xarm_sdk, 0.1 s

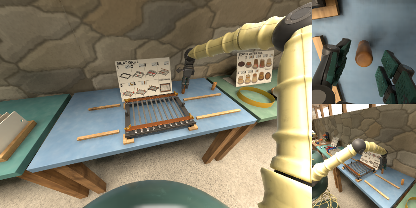R 891 -238 83, 0 0 -100, 98 -21 0, 54. Base. Head 0 41. Camera 135 0 522, 76 0 -65, 0 -100 0
arm.set_servo_cartesian([891.1, -238.4, 83.2, -179.9, 0.0, 78.0])
arm.set_gripper_position(407)
base.move(0.0, 0.0, 0.0)
head.move(-0.1, 40.5)

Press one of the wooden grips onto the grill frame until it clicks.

arm.set_servo_cartesian([891.2, -237.6, 58.0, -180.0, 0.0, 78.0])
head.move(-0.2, 40.5)
